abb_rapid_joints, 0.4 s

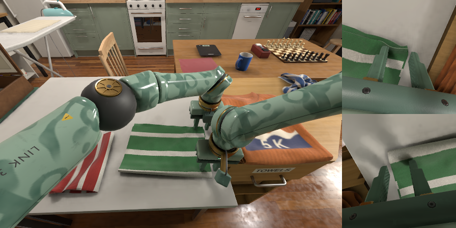R joints 121 33 -121 128 105 -72 114, 407 -119 783, 1 6 -100, 1 100 6, 33. L joints 106 -20 -109 43 -107 94 35, 568 -119 785, 3 3 -100, 2 -100 -3, 34. Torso joints 184. Base. Head 0 46. Camera 220 0 1216, 70 0 -72, 0 -100 0
T_ROB_R: MoveAbsJ [120.9,33.4,-120.9,128.5,105.2,-72.0,113.6], vmax, fine, tool0;
T_ROB_R: g_MoveTo 32.9;
T_ROB_L: MoveAbsJ [106.0,-19.9,-108.6,43.3,-106.6,93.6,35.2], vmax, fine, tool0;
T_ROB_L: g_MoveTo 33.8;
Set_torso [183.6];
Set_base [0.0,0.0,0.0];
Set_head [0.1,45.8];

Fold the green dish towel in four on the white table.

T_ROB_R: MoveAbsJ [120.4,33.3,-121.2,128.5,104.2,-71.7,113.9], vmax, fine, tool0;
T_ROB_L: MoveAbsJ [105.5,-20.4,-108.9,42.5,-106.7,93.4,35.1], vmax, fine, tool0;
Set_base [0.0,0.1,0.0];
